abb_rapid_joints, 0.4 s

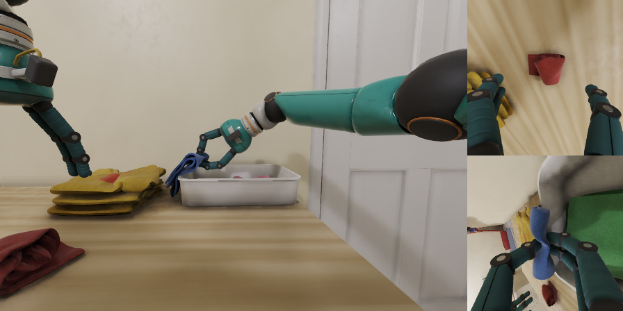R joints 101 25 -41 42 99 -60 123, 722 86 885, 20 81 -56, -9 -55 -83, 5, tips 0 -12 144, 12 9 145, -12 9 145. L joints 135 92 -100 125 106 -80 36, 423 266 900, 1 0 -100, -93 36 -1, 126, tips 0 75 145, 12 -73 147, -12 -73 147. Torso joints 364. Base. Head 0 6. Camera 185 0 950, 99 0 -10, 0 -100 0
T_ROB_R: MoveAbsJ [101.3,24.9,-40.5,41.6,99.2,-59.9,122.7], vmax, fine, tool0;
T_ROB_R: g_MoveTo 4.6;
T_ROB_R: Set_thumb [0.0,-12.3,144.5];
T_ROB_R: Set_index [11.5,9.4,144.6];
T_ROB_R: Set_middle [-11.5,9.5,145.3];
T_ROB_L: MoveAbsJ [135.0,92.3,-99.9,125.2,105.9,-80.2,36.4], vmax, fine, tool0;
T_ROB_L: g_MoveTo 126.1;
T_ROB_L: Set_thumb [0.0,74.6,145.3];
T_ROB_L: Set_index [11.5,-73.2,146.7];
T_ROB_L: Set_middle [-11.5,-73.2,146.6];
Set_torso [364.3];
Set_base [0.0,0.0,0.0];
Set_head [0.1,5.8];

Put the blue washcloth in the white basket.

T_ROB_R: MoveAbsJ [100.8,25.6,-40.4,42.5,99.2,-60.0,122.9], vmax, fine, tool0;
T_ROB_R: g_MoveTo 0.0;
T_ROB_R: Set_thumb [0.0,2.8,137.3];
T_ROB_R: Set_index [11.5,0.7,141.2];
T_ROB_R: Set_middle [-11.5,0.4,141.3];
T_ROB_L: Set_thumb [0.0,74.5,145.3];
T_ROB_L: Set_index [11.5,-73.1,146.8];
T_ROB_L: Set_middle [-11.5,-72.9,146.7];
Set_base [0.1,-0.1,0.0];
